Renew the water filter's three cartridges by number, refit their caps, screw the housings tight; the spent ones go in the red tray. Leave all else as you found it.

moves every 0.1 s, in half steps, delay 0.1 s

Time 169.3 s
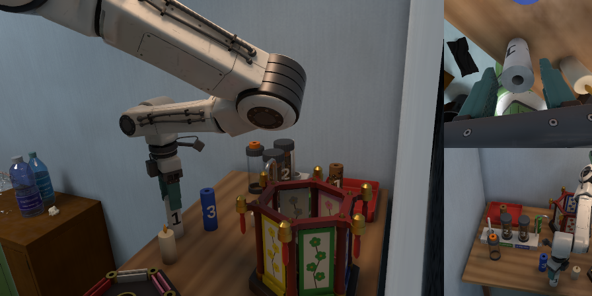C519 R459601440500600500546500411054e516525379

R500500500
R500500500500500500460
R500500500500500500460
R500498500500500500460
hold
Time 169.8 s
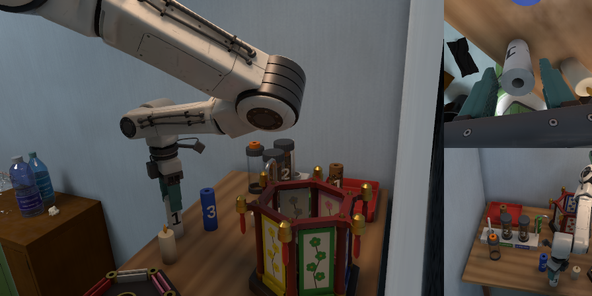C519 R459602440500600500546500411045e516525379

R500500500500500500460
R500500500500500500464
R500498500
R500486500
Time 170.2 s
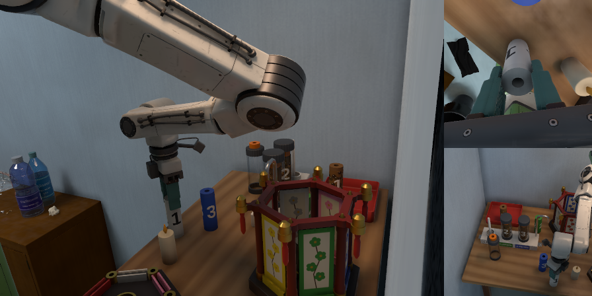C519 R459602440500600500546500411035e517525379

R500468500
R501442502
R503418503
R513404508
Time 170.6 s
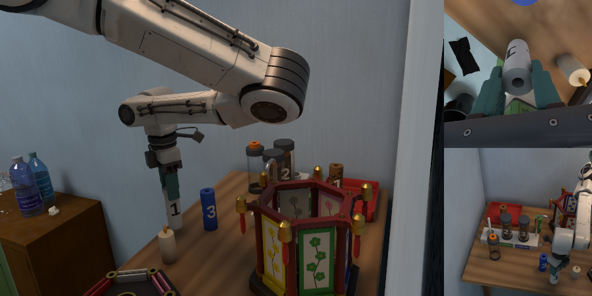C519 R459590440500600500546500411035e519520380

R526402515
R540408525
R553418533
R566432541
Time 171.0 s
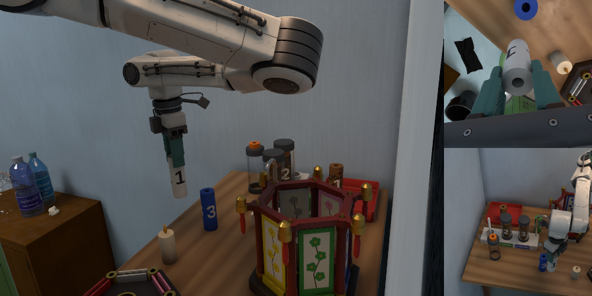C519 R467571445500600500546500411035e525508381

R576446546
R582460551
R585470552
R587474553
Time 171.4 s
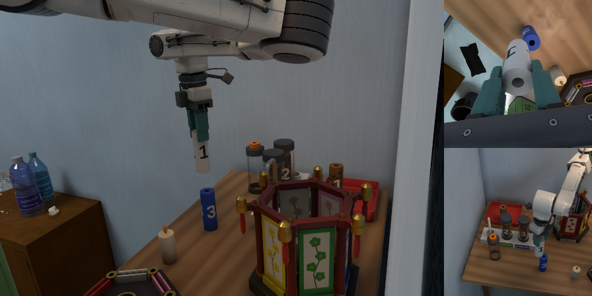C519 R485561455500600500546500411035e528499381

R587476553e506466513
R587478553e504468520
R587478553e502472525
R587476553
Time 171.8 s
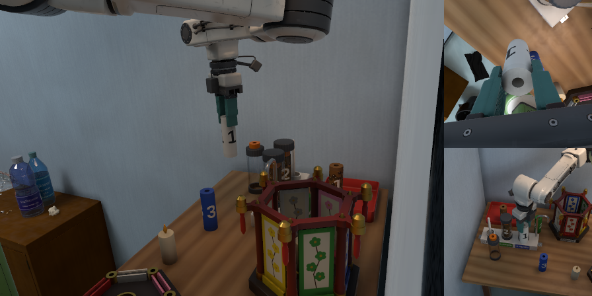C519 R503557467500600500546500411035e529493385

R587476553
R587476553
R587476553
R587476553
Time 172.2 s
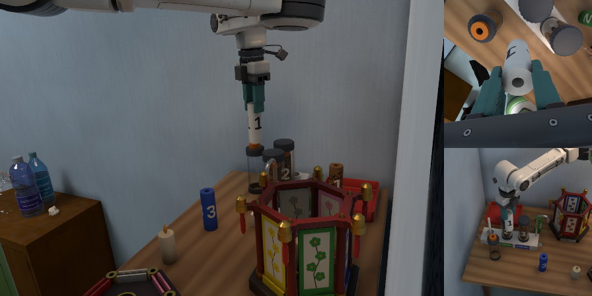C519 R522552478499600500546500411035e528489392

R587478553e487478551
R585482552e483478558
R581490549e478488562
R566514539e476502556
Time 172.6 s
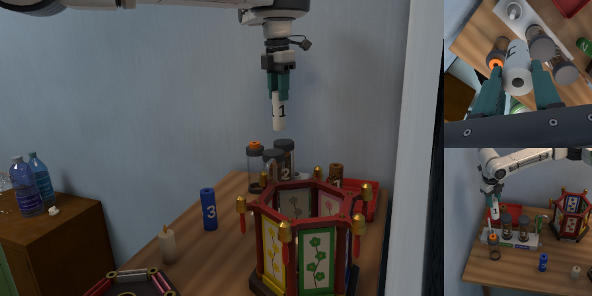C519 R541548489499600500546500411035e524485405

R545536527
R524542515
R508536506
R502522499
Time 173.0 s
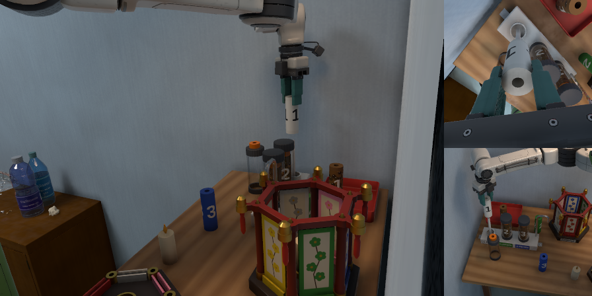C519 R547556493500600500546500411035e520488411

hold
hold
R498498501
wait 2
R500508500
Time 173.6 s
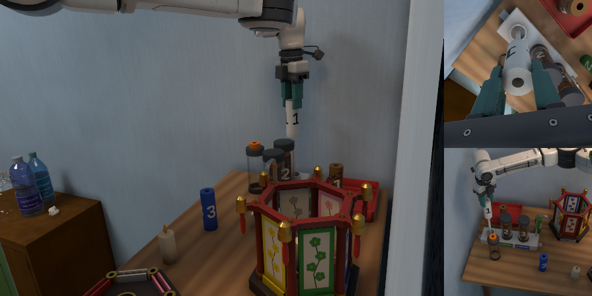C519 R547557493500600500546500411035e520489411

R497520499
R497528499
R498530501
R500536500
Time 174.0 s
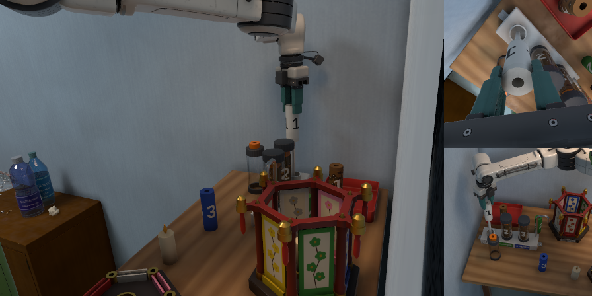C519 R547562493500600500546500411035e519492412

R499548498
R499566498e489530512
R497576499e486532515
R497578499
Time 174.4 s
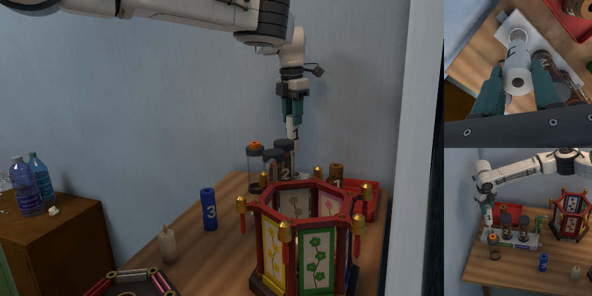C519 R547572493500600500546500411035e517497414

R497578499
R499574498
R497570499
R497556499
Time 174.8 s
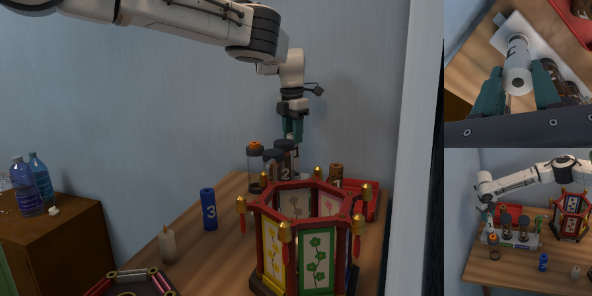C519 R547586493500600500546500411035e513504418

R497542499
R497534499
R499528498
R499520498
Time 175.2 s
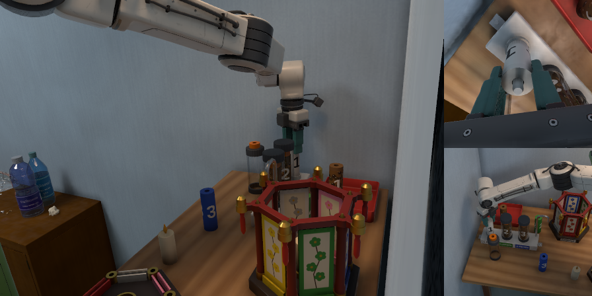C519 R547592493500600500546500411035e510507420

hold
hold
R497508499
R497502499500500500517
R497500499
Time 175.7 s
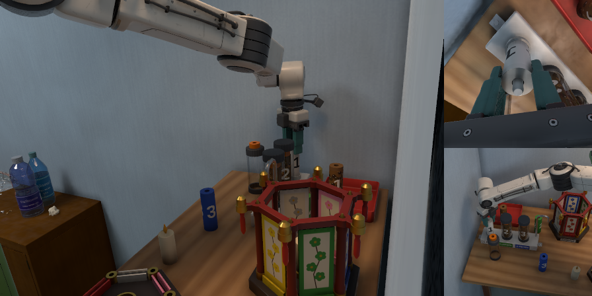C519 R547592493500600500546500411035e510507419

hold
hold
hold
hold
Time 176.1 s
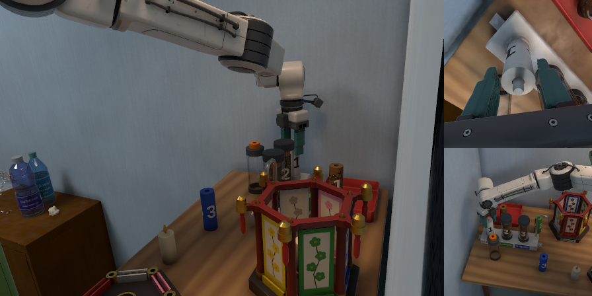C519 R547592493500600500546500411052e510507419

R500496500
R500482500
R500464500
R500436500e527462481
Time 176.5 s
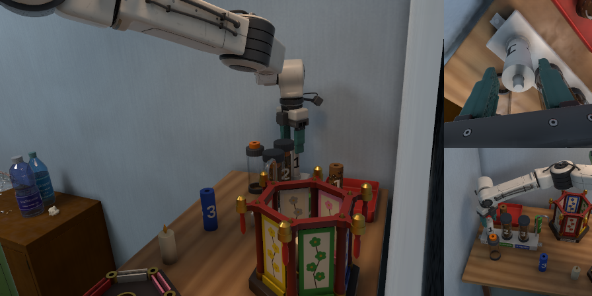C519 R547588493500600500546500411052e512506418

R494416500500500500496e534452474
R473424501e529460474
R446448503
R418474506
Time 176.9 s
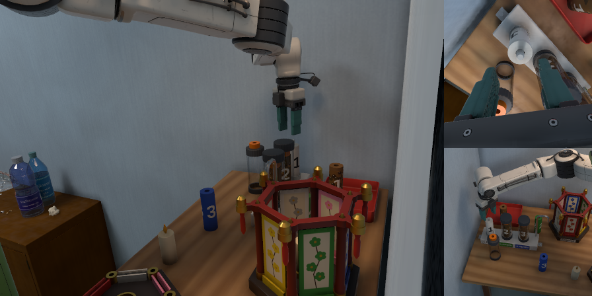C519 R541573493501600500546500411048e518498412

R401492507
R401502507e501506497
R415506505
R444516504
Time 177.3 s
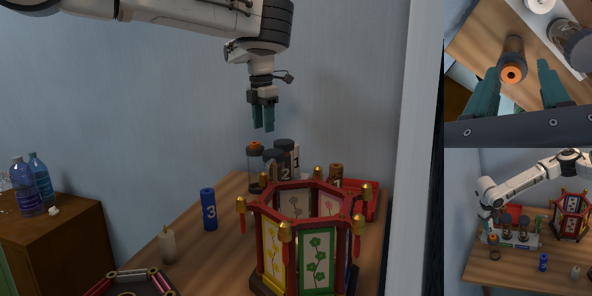C519 R521573495501600500546500411048e519499410

R473524502
R490518501
hold
hold
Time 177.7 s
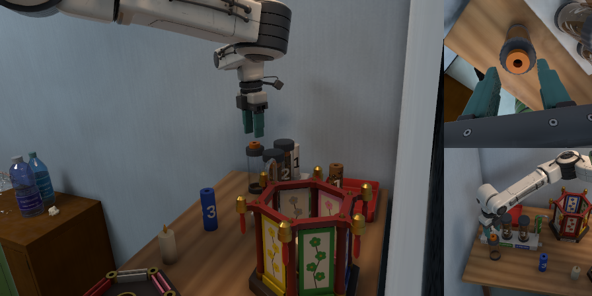C519 R518576495500600500546500411048e518501411

hold
R500508500
R500518500
R500530500
R500536500
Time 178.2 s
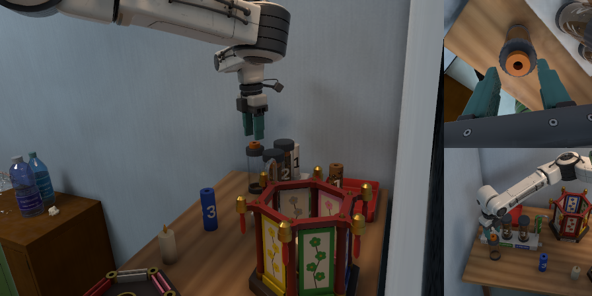C519 R518580495500600500546500411048e517503411

R500534500
R500524500
hold
hold
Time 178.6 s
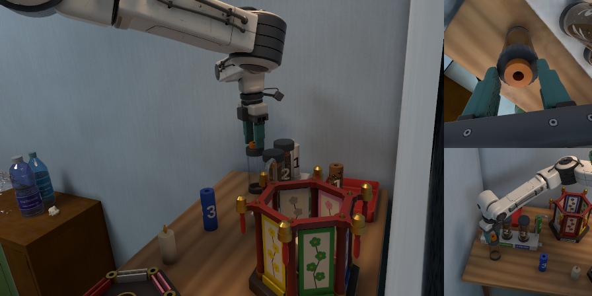C519 R518585495500600500546500411048e515506412

hold
R500500500500500500460
R500500500500500500460
R499500498500500500460
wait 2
R500500500500500500460
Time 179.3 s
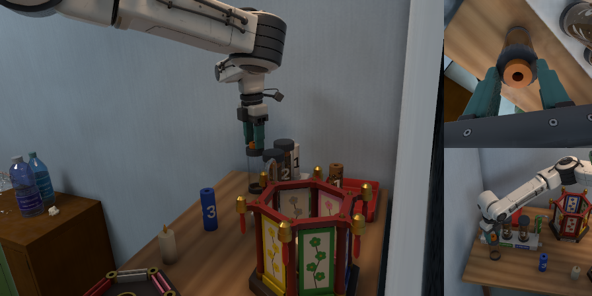C519 R518585495500600500546500411038e516506411

R500498500500500500467
hold
R500492500
R500478500
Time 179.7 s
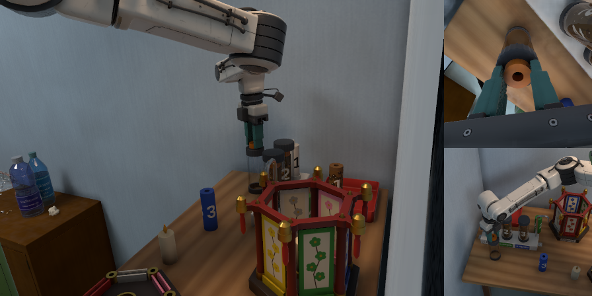C519 R518585495500600500546500411032e516506411

R510464499e511474501
R527454498
R551462496
R576484494
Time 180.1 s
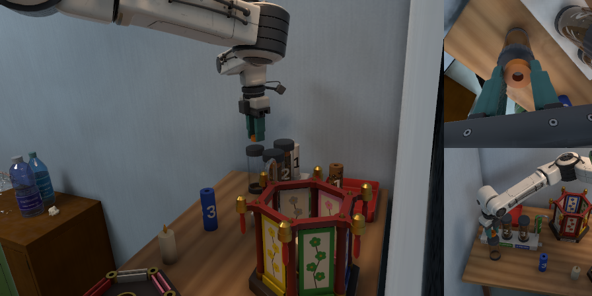C519 R522577495500600500546500411032e518501410

R593500495
R597508493
R582508494
R558504496
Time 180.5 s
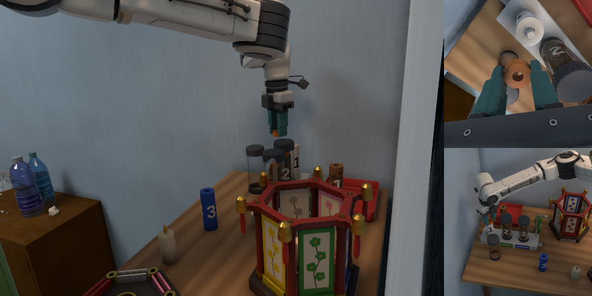C519 R541578493499600500546500411032e516501413

R531502498e496492512
R512500498
hold
hold
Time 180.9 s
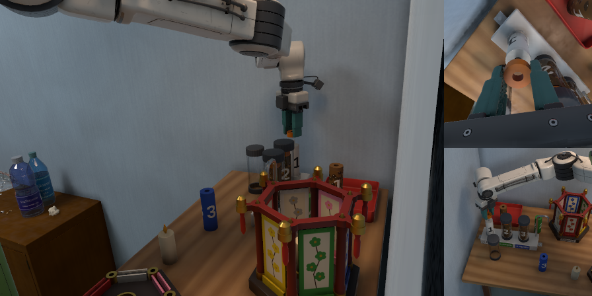C519 R547578493500600500546500411032e516500415

R500500500
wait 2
R498508501
R498516501
R498522501
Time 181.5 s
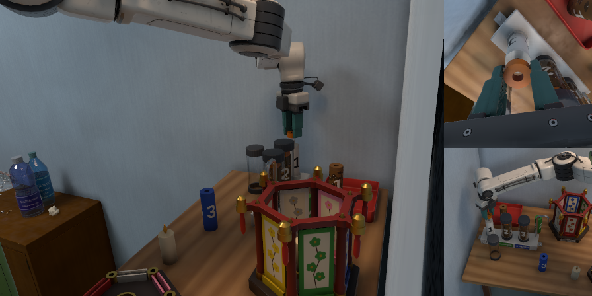C519 R547580493500600500546500411032e515501415

R500522500
R500522500
R500524500
R500526500
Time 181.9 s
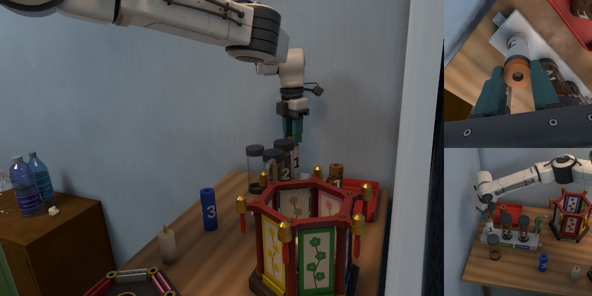C519 R547584493500600500546500411032e514503417

R500524500
R499516498
hold
hold
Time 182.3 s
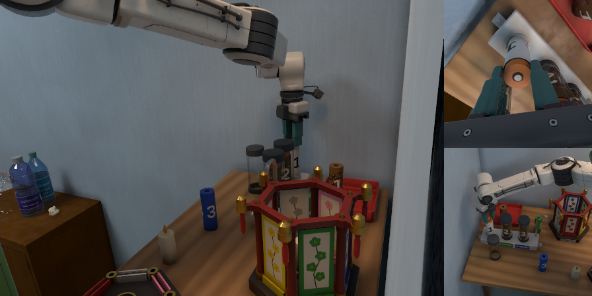C519 R547585493500600500546500411032e513504417

R499508498
R499500498500500500516
hold
hold
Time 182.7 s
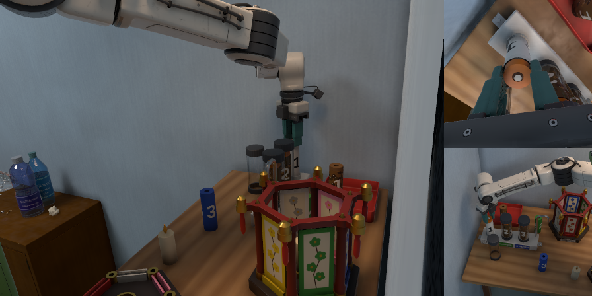C519 R547585493500600500546500411032e513504417

hold
hold
R500498500
R500496500
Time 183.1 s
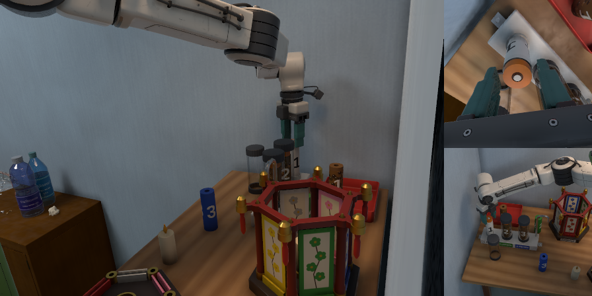C519 R547585493500600500546500411048e513504417

R500484500
R498468501500500500524
R492446502500498500500e519468487
R480434502500494500500
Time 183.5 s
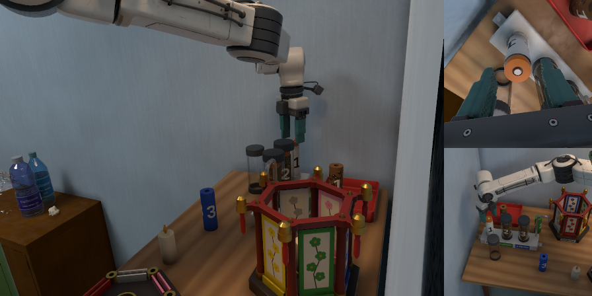C519 R546579493500600500547500412066e516500415

R454444502500492500500
R428464505500492500500
R408480507498490501500e508492485
R401490507499490503500e503496495
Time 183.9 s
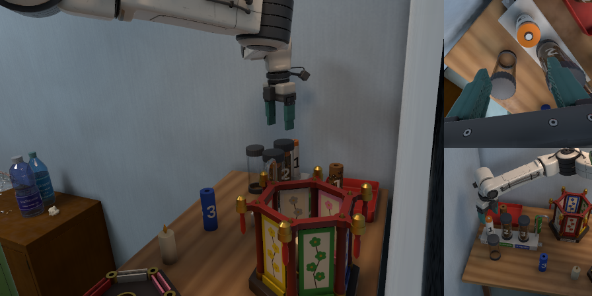C519 R533570494501600500552500415072e519497410

R413506505501492502500
R434522505500492500500
R463532502
R484530501500496500500
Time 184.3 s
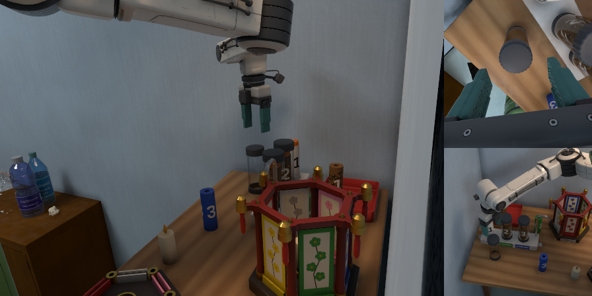C519 R518574495501600500557500418072e518499411

R496520501
hold
hold
hold
R500508500
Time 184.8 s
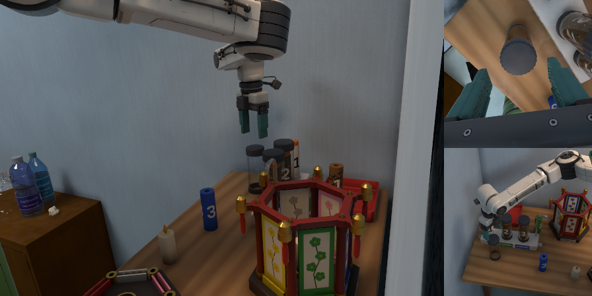C519 R518576495500600500558500418072e518501411

R499520498
R499536498
R500548500
R500552500e488522508
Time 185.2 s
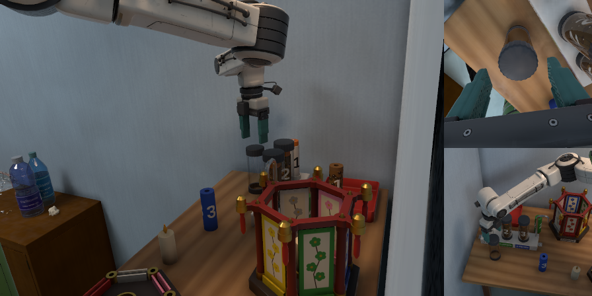C519 R518583495500600500558500418072e516505412

R500548500e489518506
R499538498
R499528498
R500512500
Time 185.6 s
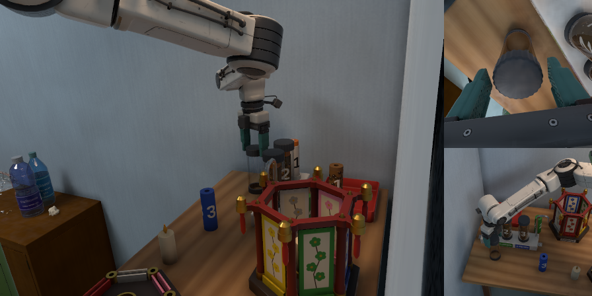C519 R518592495500600500558500418072e514508413

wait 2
R500500500500500500460
R500500500500500500460
R500500500500500500460
hold
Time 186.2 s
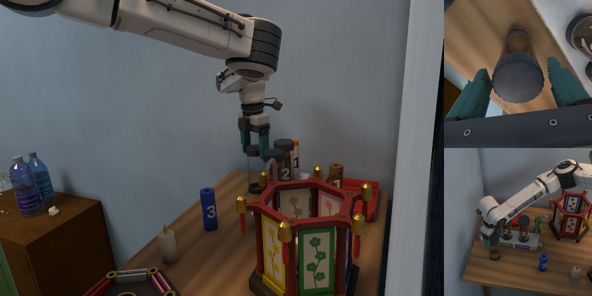C519 R518593495500600500558500418069e514509413

R500498500500500500460
R500498500500500500460
R500498500500500500490
R500498500500500500490
R500492500500500500490
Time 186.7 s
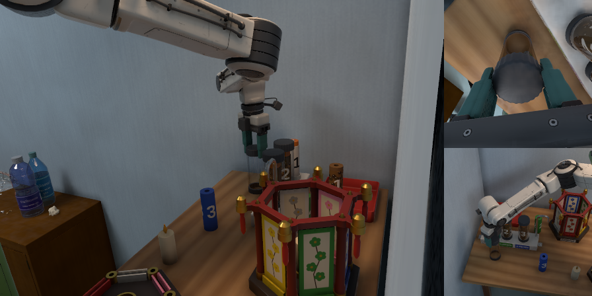C519 R518593495500600500558500418055e514509413

R500478500
R500454500
R498428501
R500408500e523450493
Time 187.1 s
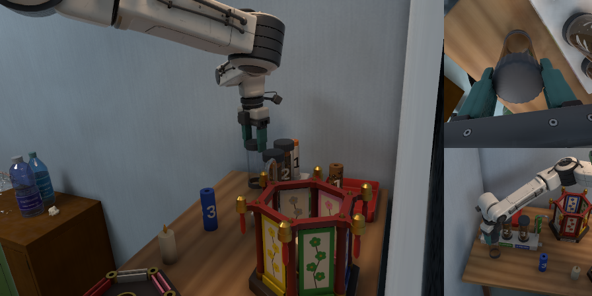C519 R518583495501600500558500418055e516505411

R504398499e523442494
R512396498e521442493
R522400497e517446494
R543406496e514450491
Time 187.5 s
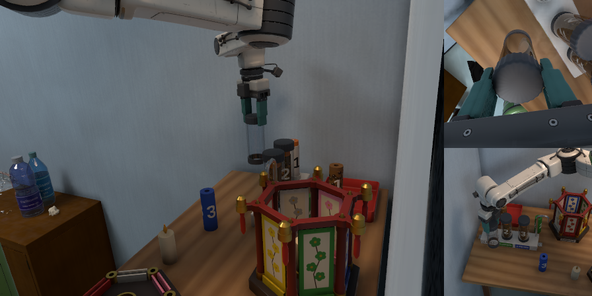C519 R521562495501600500558500418055e521493409

R559416495e511450496
R574430495
R587446495
R584464493
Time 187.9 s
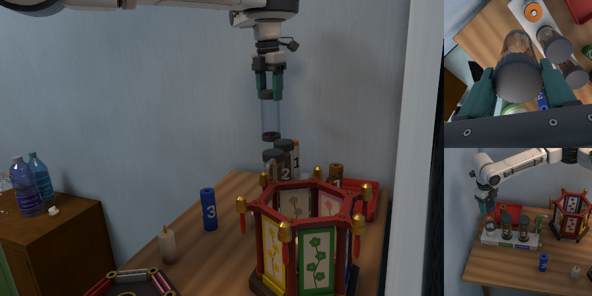C519 R536547494500600500558500418055e522484409

R570482494
R547500497
R525516498
R508518499500500500500
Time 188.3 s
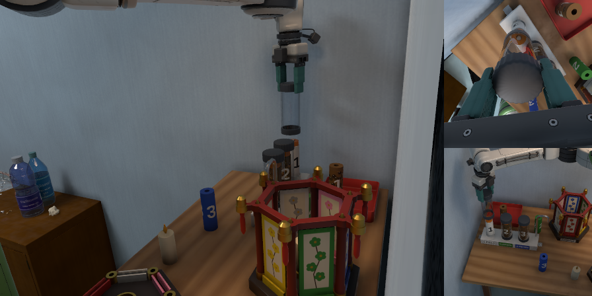C519 R547546493500600500558500419055e521484411

hold
R500502500
hold
hold
R500512500
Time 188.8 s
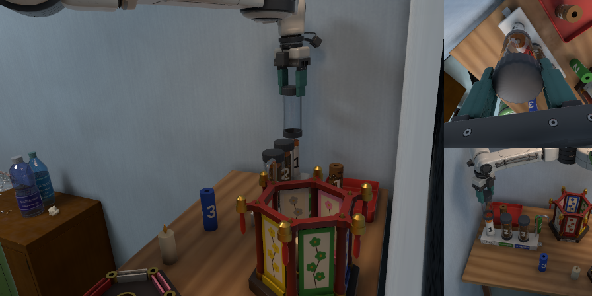C519 R547548493500600500558500418055e521485411

R500528500e497512505
R500552500e495520504
R498568501
R498578501
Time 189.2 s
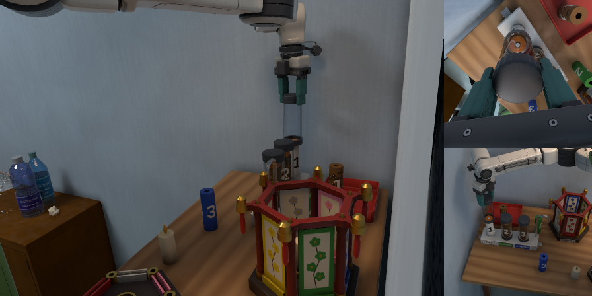C519 R547558493500600500558500418055e520489412

R500578500
R500574500
R499568498
R498552501
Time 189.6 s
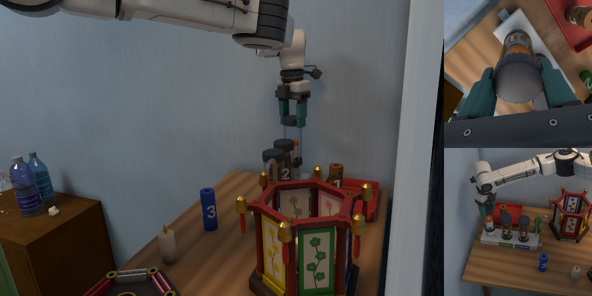C519 R547574493500600500558500418055e517498414

R500534500e492512509
R500524500
R500518500500504500500
R500512500500524500500
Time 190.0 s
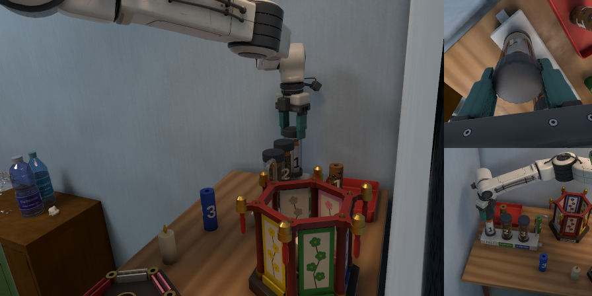C519 R547581493500600500557500418055e515501416

R500504500500548500500
R500504500500576500500
R500504500500598500500e497506499
R500504500500606500500
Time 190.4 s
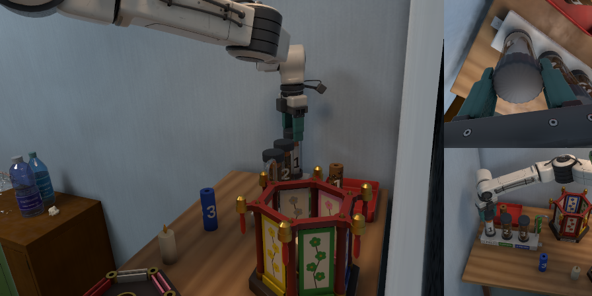C519 R547581493500600500510500400055e514502416

R500504500499608498500
R500504500499608498500e497508499
R500504500500608500500
R500504500500608500500
